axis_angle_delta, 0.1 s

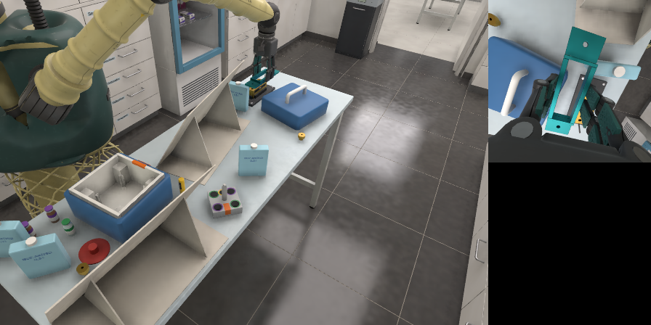R 825 -19 991, 0 0 -100, -69 72 0, 49. Base. Camera 480 -1199 1589, 18 73 -67, 98 -20 4

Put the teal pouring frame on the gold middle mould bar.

position: 0.6 4.9 -0.1; rotation: 0.22 -0.36 0.91 0.7; gripper: 4.0
base: 0.0 0.0 0.0
